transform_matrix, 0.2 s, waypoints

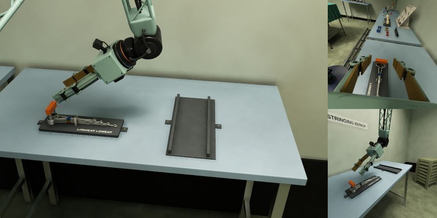R 651 -84 147, 1 82 -57, 100 0 1, 88. Camera -389 -515 746, 85 8 -53, 11 -99 3
matrix: -0.003 1.000 0.007 0.651 0.569 -0.004 0.823 -0.084 0.823 0.007 -0.569 0.147; gripper: 0.088

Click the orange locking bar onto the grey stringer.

matrix: -0.002 1.000 -0.006 0.651 0.563 0.006 0.827 -0.095 0.827 -0.001 -0.563 0.168
